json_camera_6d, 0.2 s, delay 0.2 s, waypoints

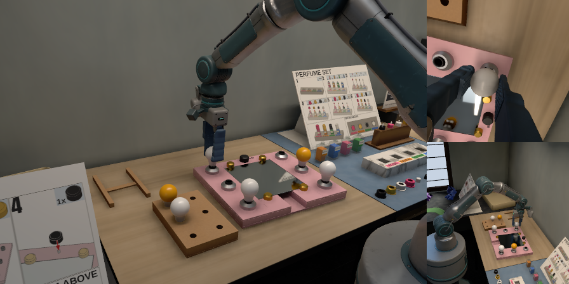R -10 31 1027, -5 92 38, -41 -37 83, 41. Base. Camera 514, 4 -92 -39
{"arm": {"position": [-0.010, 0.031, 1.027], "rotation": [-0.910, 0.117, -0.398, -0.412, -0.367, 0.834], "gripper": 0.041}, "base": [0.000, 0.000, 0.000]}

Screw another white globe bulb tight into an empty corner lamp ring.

{"arm": {"position": [0.008, 0.031, 1.027], "rotation": [-0.901, -0.204, 0.384, 0.432, -0.336, 0.837], "gripper": 0.032}, "base": [-0.001, 0.000, 0.000]}
